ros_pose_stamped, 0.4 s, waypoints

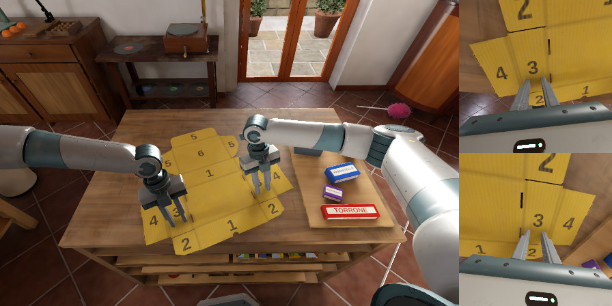R 517 -195 19, -21 -14 -97, 24 -97 8, 30. L 440 114 19, -22 -13 -97, 24 -97 8, 30. Base. Head -9 49. Camera 131 -12 687, 65 -10 -75, -15 -99 0
right_pose: {position: {x: 0.5166, y: -0.1949, z: 0.0186}, orientation: {x: 0.985, y: 0.113, z: -0.114, w: 0.056}}
right_gripper: {position: 0.0297}
left_pose: {position: {x: 0.4404, y: 0.1138, z: 0.0185}, orientation: {x: 0.985, y: 0.114, z: -0.119, w: 0.054}}
left_gripper: {position: 0.0296}
base: {forward: 0.0000, left: 0.0000, turn_left: 0.000}
head: {pan: -0.150, tilt: 0.851}

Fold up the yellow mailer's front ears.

right_pose: {position: {x: 0.5328, y: -0.1667, z: 0.0121}, orientation: {x: 0.991, y: 0.037, z: -0.119, w: 0.049}}
right_gripper: {position: 0.0302}
left_pose: {position: {x: 0.5070, y: 0.1499, z: 0.0125}, orientation: {x: 0.991, y: 0.039, z: -0.121, w: 0.047}}
left_gripper: {position: 0.0298}
base: {forward: -0.0003, left: -0.0002, turn_left: 0.000}
head: {pan: -0.152, tilt: 0.850}
